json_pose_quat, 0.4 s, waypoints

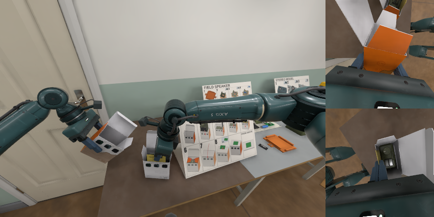R 376 43 147, -1 27 -96, 100 0 -1, 0. L 403 261 186, 5 -40 -92, -99 -11 -1, 65. Base. Camera 119 6 514, 86 5 -51, 6 -100 0
{"right": {"position": [0.376, 0.043, 0.147], "rotation": [0.099, -0.702, -0.699, -0.090], "gripper": 0.000}, "left": {"position": [0.403, 0.261, 0.186], "rotation": [0.133, 0.729, -0.653, 0.156], "gripper": 0.065}, "base": [0.000, 0.000, 0.000]}

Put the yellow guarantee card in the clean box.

{"right": {"position": [0.375, 0.042, 0.133], "rotation": [0.098, -0.702, -0.699, -0.092], "gripper": 0.009}, "left": {"rotation": [0.132, 0.728, -0.653, 0.158], "gripper": 0.063}}
